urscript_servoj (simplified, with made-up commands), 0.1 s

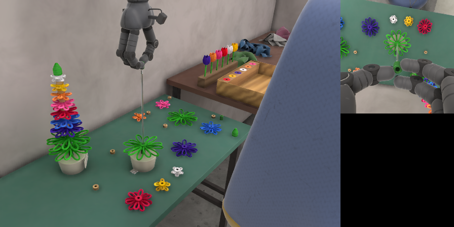R joints 128 13 -105 116 -68 31 86, 578 92 368, -1 -1 -100, -31 95 0, 2, tips 0 -15 159, 15 14 161, -15 5 158. Torso joints 591. Camera -119 553 674, 67 -56 -49, -63 -78 3
servoj([2.2398, 0.2273, -1.8314, 2.0236, -1.1899, 0.5457, 1.4974])
rq_move(251)
set_thumb([0.000, -0.015, 0.159])
set_index([0.015, 0.014, 0.161])
set_middle([-0.015, 0.005, 0.158])
set_torso([0.591])

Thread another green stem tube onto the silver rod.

servoj([2.2310, 0.2270, -1.8343, 2.0274, -1.1870, 0.5336, 1.5009])
rq_move(255)
set_thumb([0.000, -0.011, 0.156])
set_index([0.015, 0.007, 0.158])
set_middle([-0.015, 0.006, 0.158])
